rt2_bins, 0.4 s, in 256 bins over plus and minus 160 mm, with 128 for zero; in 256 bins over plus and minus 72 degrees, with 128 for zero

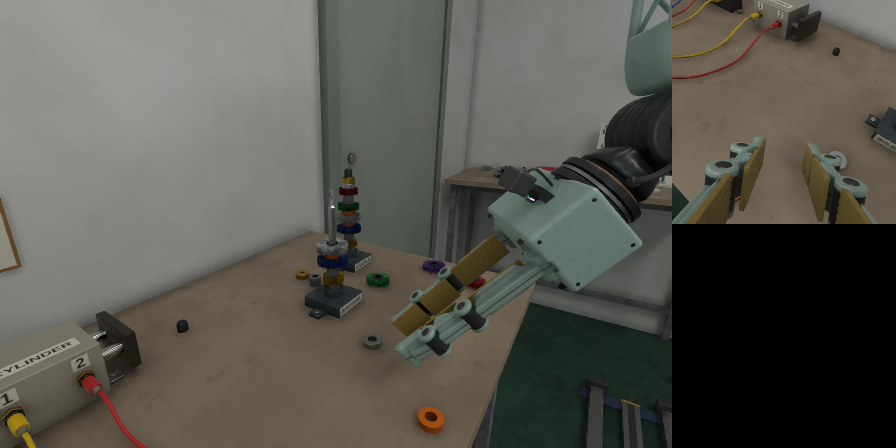R 413 -321 86, 61 37 -70, 53 -85 1, 46. Camera 266 49 351, 56 -77 -30, -81 -58 -2

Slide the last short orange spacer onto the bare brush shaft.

0 95 156 116 128 127 141 188
